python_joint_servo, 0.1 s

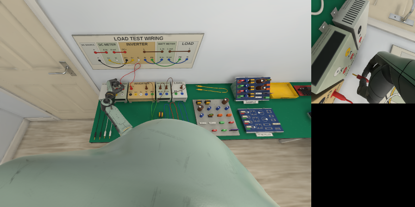R joints -55 16 71 -70 -42 -3, 601 430 120, 87 -39 -31, 40 91 -1, 0, tips 23 45 128, 25 68 131, 8 54 74, -14 52 67. Torso joints 727. Base. Head 15 61. Camera 93 17 888, 46 12 -88, 26 -97 0
arm.servo_j([-0.968, 0.287, 1.248, -1.222, -0.741, -0.052])
arm.gripper.move(0.000)
arm.move_thumb(0.023, 0.045, 0.128)
arm.move_index(0.025, 0.068, 0.131)
arm.move_middle(0.008, 0.054, 0.074)
arm.move_ring(-0.014, 0.052, 0.067)
torso.move(0.727)
base.move(0.000, 0.000, 0.000)
head.move(0.263, 1.072)

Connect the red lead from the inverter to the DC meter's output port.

arm.servo_j([-0.964, 0.293, 1.193, -1.258, -0.717, -0.006])
arm.move_thumb(0.024, 0.054, 0.123)
arm.move_index(0.027, 0.058, 0.125)
arm.move_middle(0.008, 0.055, 0.074)
head.move(0.265, 1.072)
